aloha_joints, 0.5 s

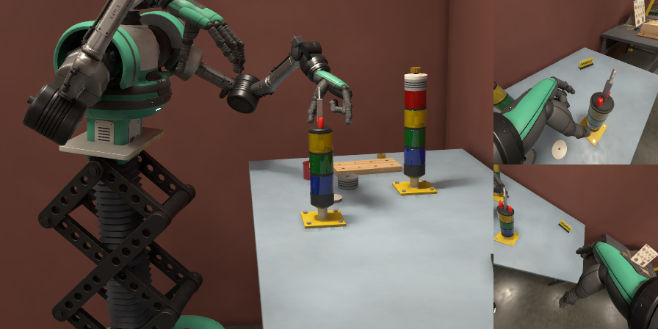R joints 29 73 29 120 82 -109 22, 379 -399 426, 0 0 -100, 100 0 0, 96, tips 15 -12 123, 21 106 124, 4 106 125, -13 107 122, -28 104 102. L joints 57 22 -40 97 54 -70 44, 566 -27 242, -12 -54 -83, -97 25 -2, 57, tips 15 2 124, 15 -96 126, 6 -44 73, -10 -40 64, -22 -39 56. Torso joints 238. Base. Camera 743 -1616 580, -23 94 -27, 97 23 -6
[0.987, 0.391, -0.695, 1.690, 0.938, -1.223, 0.766, 0.59, 0.015, 0.002, 0.124, 0.015, -0.096, 0.126, 0.006, -0.044, 0.073, -0.010, -0.040, 0.064, -0.022, -0.039, 0.056, 0.511, 1.267, 0.511, 2.095, 1.426, -1.909, 0.384, 1.00, 0.015, -0.012, 0.123, 0.021, 0.106, 0.124, 0.004, 0.106, 0.125, -0.013, 0.107, 0.122, -0.028, 0.104, 0.102, 0.238, 0.000, 0.000, 0.000]

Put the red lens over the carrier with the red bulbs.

[0.987, 0.396, -0.691, 1.688, 0.945, -1.225, 0.759, 0.61, 0.015, 0.004, 0.124, 0.017, -0.099, 0.126, 0.005, -0.045, 0.086, -0.010, -0.040, 0.065, -0.021, -0.039, 0.059, 0.510, 1.267, 0.511, 2.095, 1.426, -1.910, 0.384, 1.00, 0.015, -0.012, 0.123, 0.021, 0.106, 0.124, 0.004, 0.106, 0.125, -0.013, 0.107, 0.122, -0.028, 0.104, 0.102, 0.238, 0.000, 0.000, 0.000]
